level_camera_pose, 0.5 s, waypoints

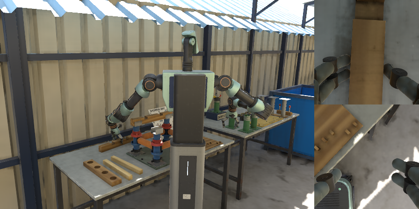R 591 630 2028, 1 96 29, 100 0 -3, 73, tips 0 -46 145, 12 45 147, -12 45 147. L -320 798 2111, 23 94 26, 75 0 -66, 45, tips 0 31 145, 12 -30 147, -12 -31 147. Base. Camera 827, 0 22 98, 100 -1 0
R648657757501596529600500497073t500500500i500500500m500500500 L420700778523594526575500434045t500500500i500500500m500500500 B500500500

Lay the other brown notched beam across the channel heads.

R648657757500596528600500498074t500499500m500501500 L420699778523594526575500434019t500466487i500528491m500528491 B500501500
